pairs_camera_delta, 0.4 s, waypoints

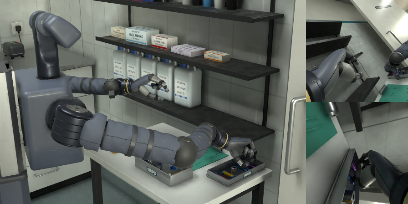R 369 235 1651, 55 83 -9, 72 -42 55, 7, tips 18 31 107, 19 61 108, 7 45 66, -10 41 59, -22 40 53. L 43 -35 1764, 85 53 -5, -47 78 41, 16, tips 16 -23 124, 16 -66 125, 6 -44 73, -10 -40 65, -21 -40 59. Camera 1589, -2 -94 -33

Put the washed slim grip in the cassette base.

R: position x=-8 y=-28 z=-22 rotation rx=+1.3 ry=-0.7 rz=+0.4 grip=-1 thumb thumb_x=+0 thumb_y=+1 thumb_z=-1 index index_x=-1 index_y=+2 index_z=+0 middle middle_x=+0 middle_y=-1 middle_z=+5 ring ring_x=+0 ring_y=-1 ring_z=+4 little little_x=+0 little_y=+0 little_z=+3 | L: position x=+41 y=+27 z=+3 rotation rx=+3.1 ry=-12.0 rz=+6.5 grip=+3 thumb thumb_x=+0 thumb_y=+1 thumb_z=+1 index index_x=-1 index_y=-6 index_z=+0 middle middle_x=+0 middle_y=+0 middle_z=+1 ring ring_x=+0 ring_y=+0 ring_z=+1 little little_x=+0 little_y=+0 little_z=+1
